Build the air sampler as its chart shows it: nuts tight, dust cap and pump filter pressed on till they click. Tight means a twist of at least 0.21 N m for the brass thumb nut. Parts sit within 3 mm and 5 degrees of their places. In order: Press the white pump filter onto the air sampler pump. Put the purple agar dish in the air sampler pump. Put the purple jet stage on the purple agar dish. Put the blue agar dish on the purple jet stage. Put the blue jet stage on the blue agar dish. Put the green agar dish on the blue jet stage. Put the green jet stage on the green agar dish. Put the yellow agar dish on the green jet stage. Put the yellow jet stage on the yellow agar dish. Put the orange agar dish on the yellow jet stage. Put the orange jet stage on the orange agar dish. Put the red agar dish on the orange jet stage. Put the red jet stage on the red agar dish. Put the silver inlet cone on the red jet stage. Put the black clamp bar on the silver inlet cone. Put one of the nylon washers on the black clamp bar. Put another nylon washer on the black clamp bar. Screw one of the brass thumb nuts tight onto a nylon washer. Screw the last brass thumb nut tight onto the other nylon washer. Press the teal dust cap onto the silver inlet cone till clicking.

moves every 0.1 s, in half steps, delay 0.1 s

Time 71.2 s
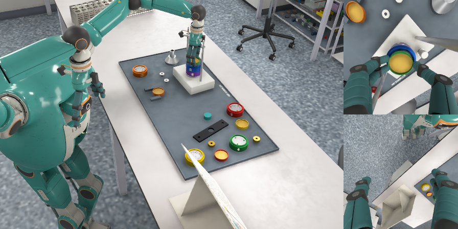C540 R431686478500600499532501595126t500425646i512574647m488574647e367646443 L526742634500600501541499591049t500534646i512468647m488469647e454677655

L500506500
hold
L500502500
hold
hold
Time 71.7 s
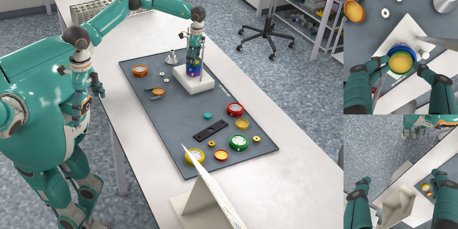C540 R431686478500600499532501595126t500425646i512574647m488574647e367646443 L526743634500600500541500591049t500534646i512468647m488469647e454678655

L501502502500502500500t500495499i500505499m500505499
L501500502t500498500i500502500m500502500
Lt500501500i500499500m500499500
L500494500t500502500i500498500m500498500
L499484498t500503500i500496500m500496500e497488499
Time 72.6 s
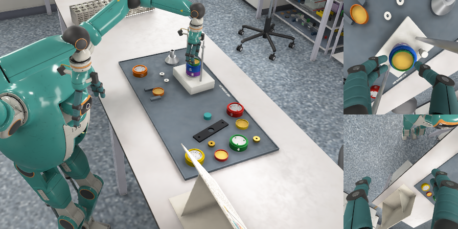C540 R432686478500600499532501595126t500425646i512574647m488574647e367646443 L522738632500600501541500591066t500543646i512460647m488460647e451675657

L460494428500488500500
L480506411500484500500
L502514402498482501500
L521522402499484503500e551484438
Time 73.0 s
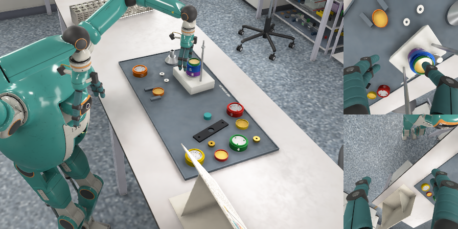C540 R431686479500600499532501595126t500425646i512574647m488574647e367646443 L516737615501600500532499595093t500556646i512446647m488446647e453673653

L536524407501486502500e553486427
L553520419500490500500e558498419
L567520434
L577518445497504499500
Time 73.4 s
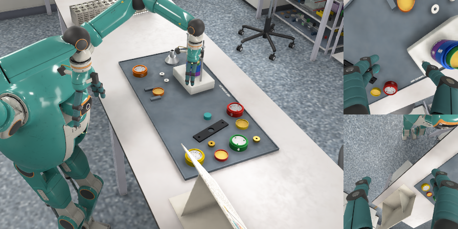C540 R431686478500600499532501595126t500425646i512574647m488574647e367646443 L525742596499600501523499597093t500556646i512446647m488446647e466673636

L577520454497508499500
L565514464499508498500
L543510478
L521504489
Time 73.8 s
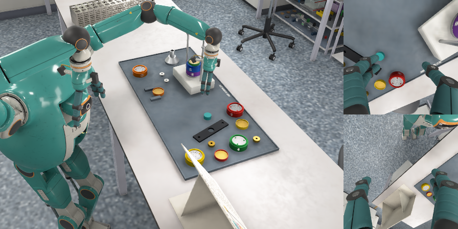C540 R432686478500600499532501595126t500425646i512574647m488574647e367646443 L540745586499600500528500596093t500556646i512446647m488446647e475679620

hold
hold
hold
hold
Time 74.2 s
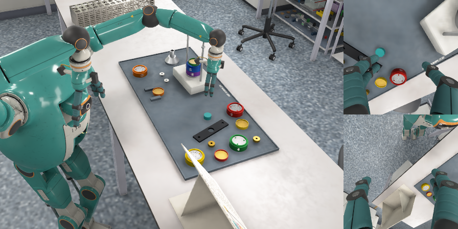C540 R431686479500600499532501595126t500425646i512574647m488574647e367646443 L542745586500600500528500596093t500556646i512446647m488446647e475680619

B505496497
B513489493
B523482488
B531475484
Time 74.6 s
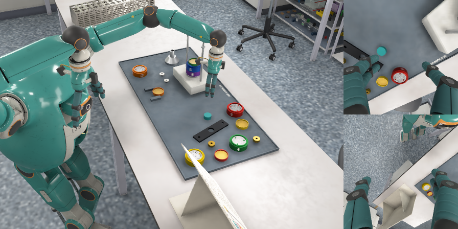C540 R432686475500600499534501594126t500425646i512574647m488574647e369646438 L544745580500600500529500596093t500556646i512446647m488446647e480680612

B537470481
B539468480
B540467479
B538469480
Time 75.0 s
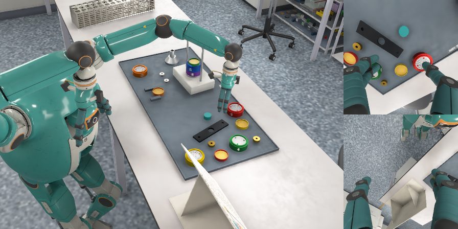C540 R439687452500600499539501592126t500425646i512574647m488574647e373646419 L557745551500600500535500594093t500556646i512446647m488446647e495680586

B533473482
B527478486
B520484490
B510491494
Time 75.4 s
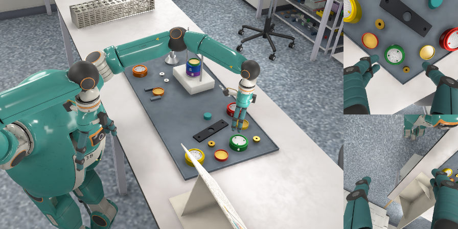C540 R444687433500600500544500590126t500425646i512574647m488574647e375646405 L566745526500600500540500592093t500556646i512446647m488446647e505680567

hold
hold
hold
hold
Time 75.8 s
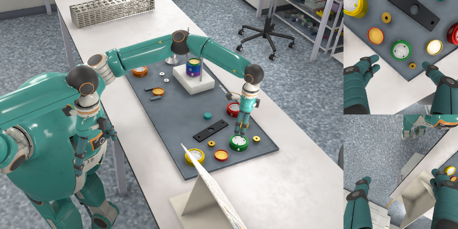C540 R443686432500600499544501590126t500425646i512574647m488574647e375646405 L567745524500600500540500592093t500556646i512446647m488446647e505680566

hold
hold
hold
hold
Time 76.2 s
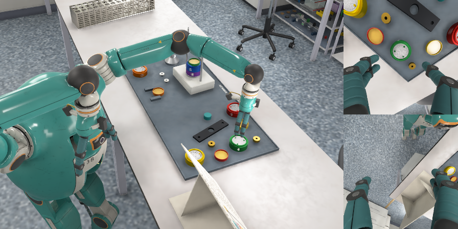C540 R444687431500600499544501590126t500425646i512574647m488574647e375646405 L567745523500600500540500591093t500556646i512446647m488446647e505680565

hold
hold
L500512500
L501526502500498500500
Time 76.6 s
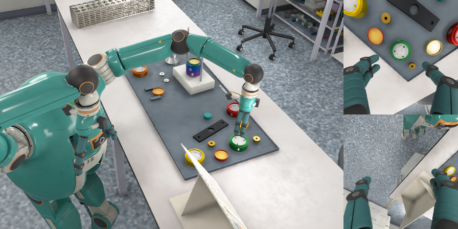C540 R444686431500600499544501590126t500425646i512574647m488574647e375646405 L567746523500600500540500591093t500556646i512446647m488446647e505680565

L502544503500496500500
L504554502500496500500
L503548501
L501532502500498500500
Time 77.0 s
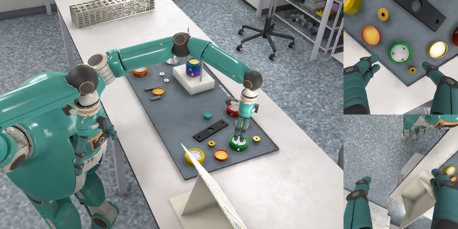C540 R444686431500600499544501590126t500425646i512574647m488574647e375646405 L567755524500600500538500592093t500556646i512446647m488446647e506685565

L499516503
L500506500
hold
hold
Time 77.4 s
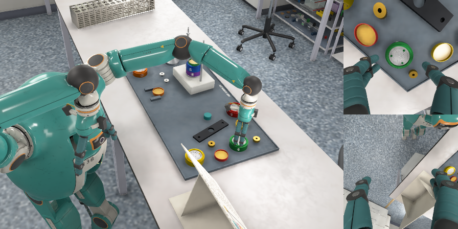C540 R443686431500600499544501590126t500425646i512574647m488574647e375646405 L567759524500600500538500593093t500556646i512446647m488446647e507686565

L494516499
L492534498501500497500
L493542500
L494540499
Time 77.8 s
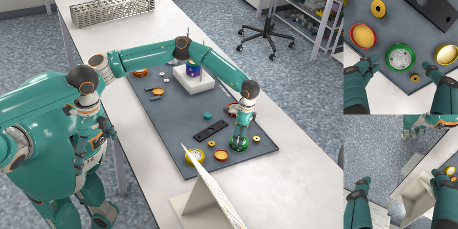C540 R443686431500600499544501590126t500425646i512574647m488574647e375646405 L566765524501600501538499593093t500556646i512446647m488446647e507687566

L497534499
L500524500
hold
L500502500
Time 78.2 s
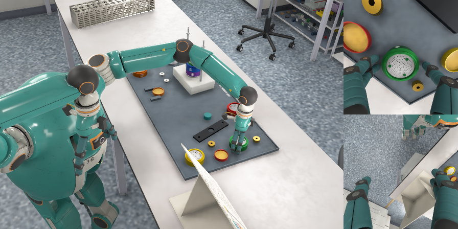C540 R444686431500600499544501590126t500425646i512574647m488574647e375646405 L566770524501600500538499593093t500556646i512446647m488446647e508690566

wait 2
Lt500490500i500507500m500508500
Lt500487500i500511500m500511500
Li500511500m500511500
Li500511500m500511500
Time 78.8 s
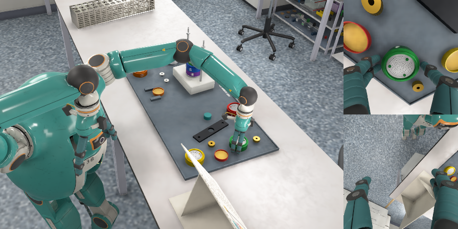C540 R444686431500600499544501590126t500425646i512574647m488574647e375646405 L566770524501600500538499593076t500547646i512453647m488453647e508690566

Lt500501500i500504500m500505500
Lt500506500i500501500m500501500
Lt500498500i500504500m500504500
L498498501t500491500i500510499m500509499
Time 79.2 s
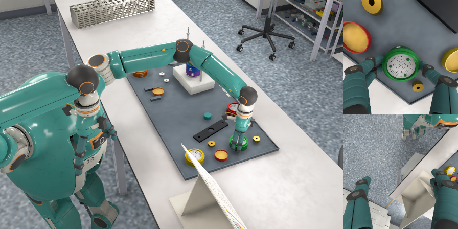C540 R443686431500600499544501590126t500425646i512574647m488574647e375646405 L566770524501600500538499593073t500548646i512457647m488458647e508690566

L496486505t500487499i500511499m500511499
L491472513t500484498i500514498m500514498
L480454529t500484498i500514498m500514498
L469444548t500484498m500515498
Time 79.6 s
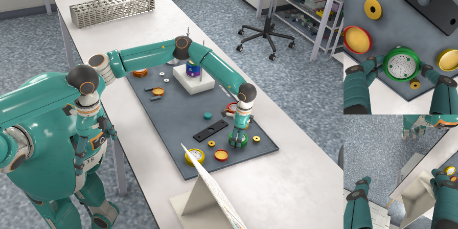C540 R444686431500600499544501590126t500425646i512574647m488574647e375646405 L564764527501600500538499593068t500545646i512460647m488460647e506686571

L460446565
L452456575m500514498
L448466580e455472587
L449472581e452478582
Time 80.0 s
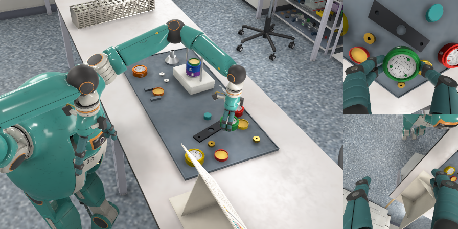C540 R444686431500600499544501590126t500425646i512574647m488574647e375646405 L554754543501600500538499593068t500545646i512460647m488460647e497678590

L448476582
L448478582
L449478584
L449478584
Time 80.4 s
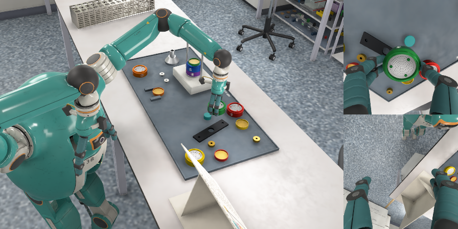C540 R444686431500600500544501590126t500425646i512574647m488574647e375646405 L542750561501600500538499593068t500545646i512460647m488460647e485677608

L449478584
L450478586
L450478586501498502500
L450480586501496502500
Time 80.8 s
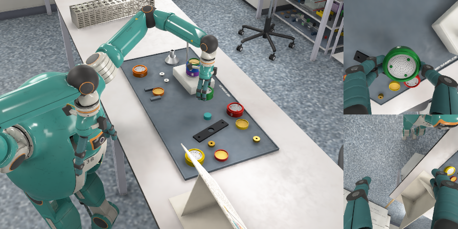C540 R443686431500600500544501590126t500425646i512574647m488574647e375646405 L531745580501600500537500593068t500545646i512460647m488460647e469683623

L451478585e429542549
L454478585500498500500e431544541
L458480583
L463482587
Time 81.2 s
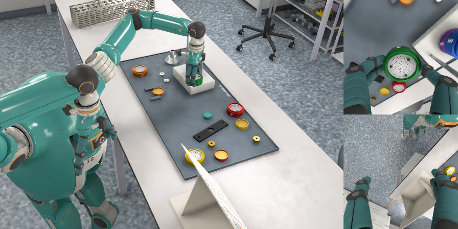C540 R444687431499600500544501590126t500425646i512574647m488574647e375646405 L521741599501600500535500594068t500545646i512460647m488460647e453692633

L474478590501502502500
L480478593501506502500
L491480591501506502500e470486505
L502484586501506502500e483470499
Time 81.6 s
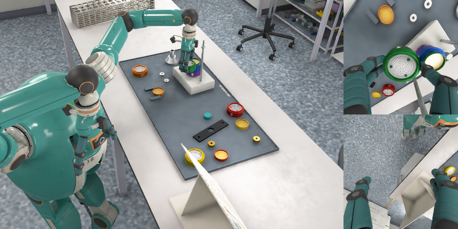C540 R443686431500600499544501590126t500425646i512574647m488574647e375646405 L516736619500600499538500592068t500545646i512460647m488460647e444693635

L525492574e512468493
L544498560502504499500
L548506539502504499500
L537510522
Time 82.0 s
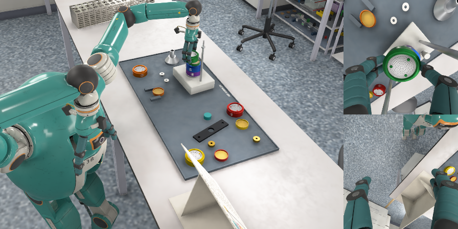C540 R444686431500600499544501590126t500425646i512574647m488574647e375646405 L524736633500600500541501591068t500545646i512460647m488460647e449688633

L520506509
hold
hold
hold
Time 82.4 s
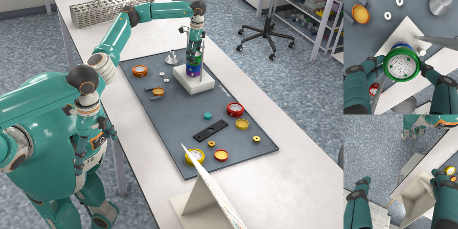C540 R443686431500600499544501590126t500425646i512574647m488574647e375646405 L526736634500600500541500591068t500545646i512460647m488460647e451687632

L500514500501500497500
L499526498
L497526499
L500520500
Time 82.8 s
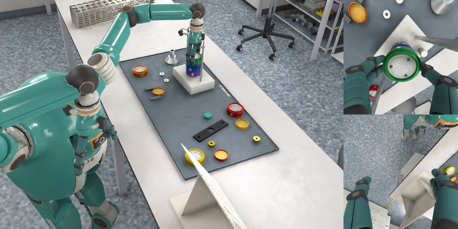C540 R443686431500600499544501590126t500425646i512574647m488574647e375646405 L526741634501600500541499591068t500545646i512460647m488460647e450688633

L500514500
L500510500
L500508500
L500508500
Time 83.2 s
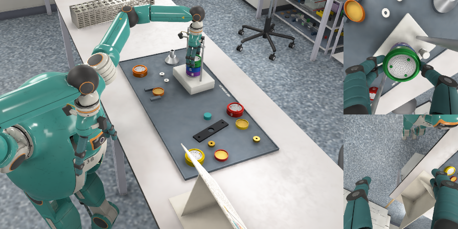C540 R444686431500600499544501590126t500425646i512574647m488574647e375646405 L526743634501600500541499591068t500546646i512461647m488461647e450688633

hold
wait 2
L500502500
L500506500
hold
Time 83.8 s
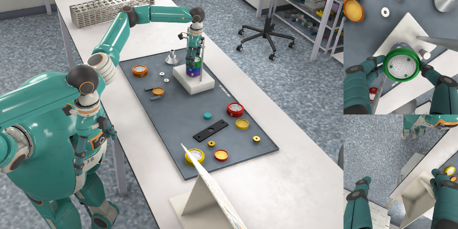C540 R443686431500600499544501590126t500425646i512574647m488574647e375646405 L526744634501600500541499591068t500546646i512461646m488461646e450688633

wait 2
Lt500492500i500506500m500507500
L500504500500502500500t500501500i500500501m500500501
Lt500502500i500498500m500498500
L500500500500500500500t500502500i500497500m500497500
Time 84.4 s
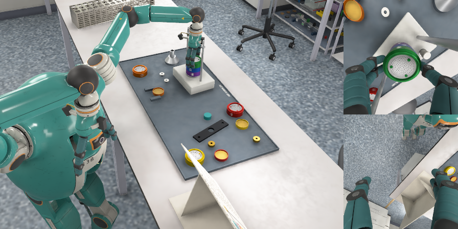C540 R443687431500600499544501590126t500425646i512574647m488574647e375646405 L526744634501600500542499591071t500547645i512460647m488460647e450688633

L498484501500498500500t500503500i500496499m500496499
L498470501t500507500i500490500m500490500
L496466498500498500500t500508500i500490500m500490500
L493466493500496500500t500504500i500492500m500492500e497506502
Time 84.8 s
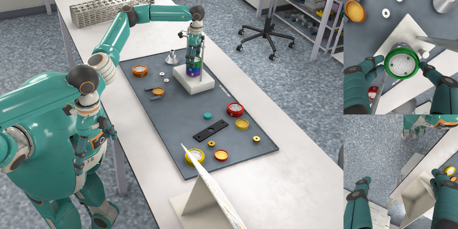C540 R443686431500600499544501590126t500425646i512574647m488574647e375646405 L526740634501600500541499591082t500552646i512453647m488453647e450687633

L482462483500492500500t500501500
L473460472500488500500t500498500
L471468461501486502500
L476480454501486502500t500499500
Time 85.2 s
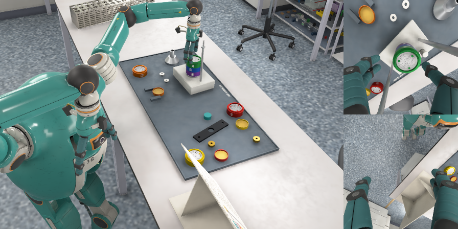C540 R443686431500600499544501590126t500425646i512574647m488574647e375646405 L521732629502600501535499594089t500554645i512448646m488448647e446688634

L486492443498488501500
L494504433498488501500e504504500
L503516422500488500500e518500496
L514524413500486500500e530492491
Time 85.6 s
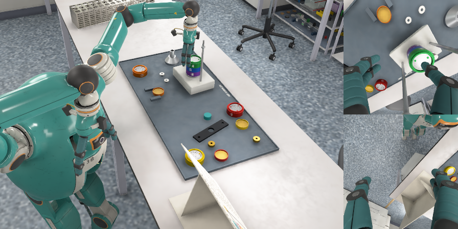C540 R443686431500600499544501590126t500425646i512574647m488574647e375646405 L519731616501600501525499597089t500554645i512448646m488448646e447688634

L524530414498488501500e543488485
L532530419498492501500
L544530427498500501500
L556530434498506501500
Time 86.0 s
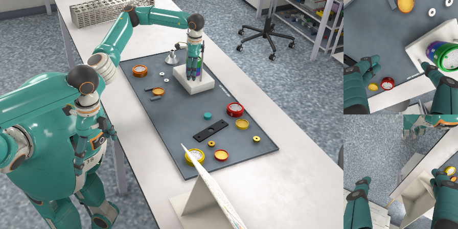C540 R444686431500600499544501590126t500425646i512574647m488574647e375646405 L524738597501600501518499598089t500554645i512448646m488448646e459685629

L566532435498510501500
L573532436499514498500
L576532436499516498500
L577532438500518500500e576492436
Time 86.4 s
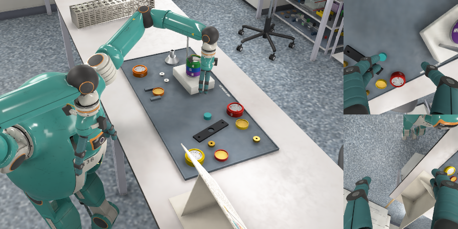C540 R444686431500600499544501590126t500425646i512574647m488574647e375646405 L539745583500600500527500596089t500554645i512448646m488448646e476682618

L577532438500516500500e574494430
L577530438499516498500
L575532439499516498500
L577530438499514498500
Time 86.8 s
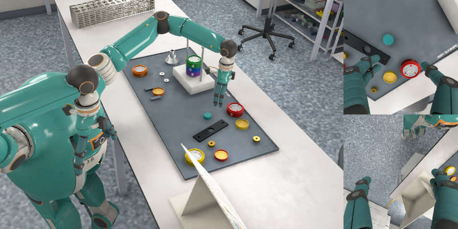C540 R443686431500600499544501590126t500425646i512574647m488574647e375646405 L556752569499600500539500592089t500554645i512448646m488448646e492683602

L575528439499514498500
L568528443500512500500
L551522457500510500500
L534514472501506497500
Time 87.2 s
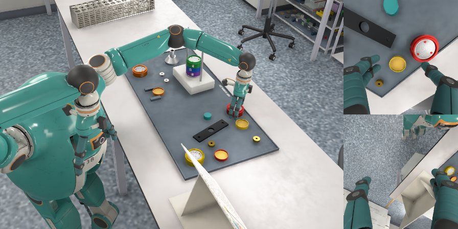C540 R444686431500600499544501590126t500425646i512574647m488574647e375646405 L571758556499600500548501588089t500554645i512448646m488448646e504690583

L517506489501502497500
hold
L500500500
hold
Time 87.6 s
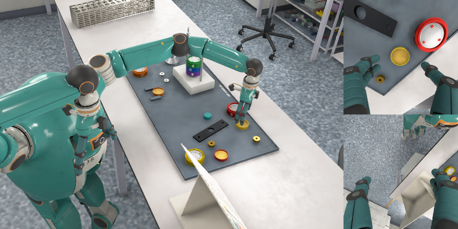C540 R443686431500600499544501590126t500425646i512574647m488574647e375646405 L574759554500600500549500587089t500554645i512448646m488448646e505691580

L500502500t500496500i500505500m500504500
L500516500499500498500t500495500m500505500
L499532498500500496500i500505500m500505500
L499542498t500497500i500505500m500505500
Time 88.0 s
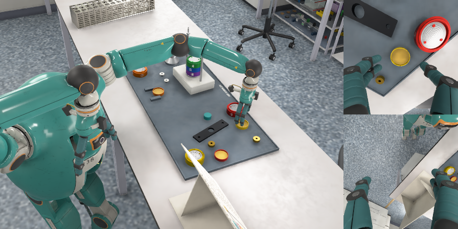C540 R443686431500600499544501590126t500425646i512574647m488574647e375646405 L574762553501600500549499587080t500550645i512452646m488452646e505692581

L500542500t500498500m500504500
L500534500t500498500
L500522500t500497500
L500510500t500499500i500502500m500502500
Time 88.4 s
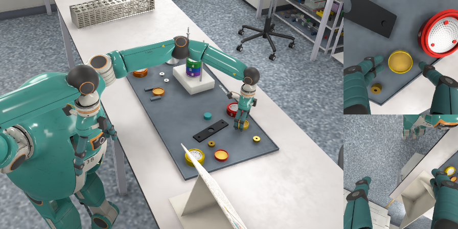C540 R444686431500600499544501590126t500425646i512574647m488574647e375646405 L574770553502600500549499587075t500547645i512455646m488455646e505695581

L500504500t500495500i500506500m500506500
Lt500499500i500502500m500502500
Lt500499500i500499500m500499500
Lt500496500i500504500m500504500
L500500500500502500500t500488500i500512500m500512500
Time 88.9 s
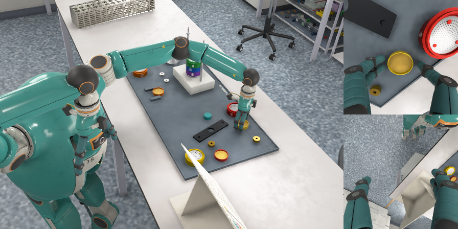C540 R444686431500600499544501590126t500425646i512574647m488574647e375646405 L574770553502600500549499587069t500544645i512458646m488458646e505696581

hold
Lt500488500i500512500m500512500
Lt500498500i500502500m500502500
Lt500495499i500503499m500502499
L500500500500498500500t500494498i500504499m500503499
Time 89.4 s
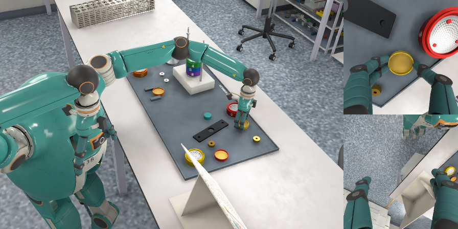C540 R443686431500600499544501590126t500425646i512574647m488574647e375646405 L574770553502600500550499587049t500535646i512468647m488468647e505696581

Lm500504499
L499498498t500493499i500506499m500506499
L496486500
L492472505500502500500
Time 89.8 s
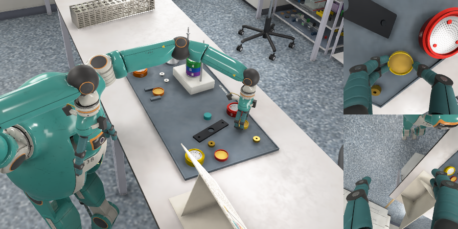C540 R444686431500600499544501590126t500425646i512574647m488574647e375646405 L574770553502600500549499587048t500534645i512468646m488469646e505695582

L482456513
L471448521500502500500
L456450535
L443456548
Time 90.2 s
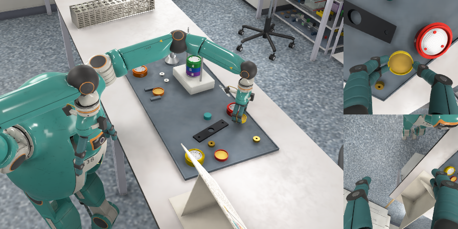C540 R444686431500600499544501590126t500425646i512574647m488574647e375646405 L569760557502600500551499586048t500534645i512468646m488469646e500688591

L432460557499496503500e443464578
L426464563499494503500
L424468567501494502500
L424468567501494502500
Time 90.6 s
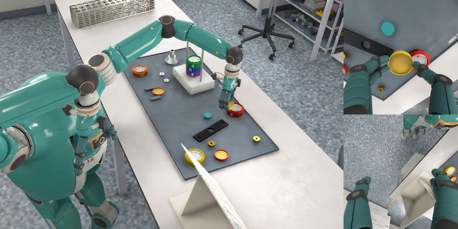C540 R443686431500600500544501590126t500425646i512574647m488574647e375646405 L554752570502600500548499588048t500534645i512468646m488469646e486682609

L424468567498494501500
L424470567499494503500
L425470568501492502500
L425470568501492502500
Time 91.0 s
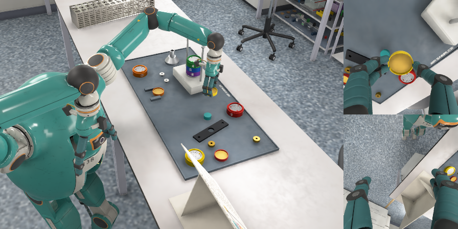C540 R443686431500600500544501590126t500425646i512574647m488574647e375646405 L537745585502600500544500590048t500534645i512468646m488469646e468683624

L428470569501492502500
L430472570499492503500e421522540
L443474571
L458476573
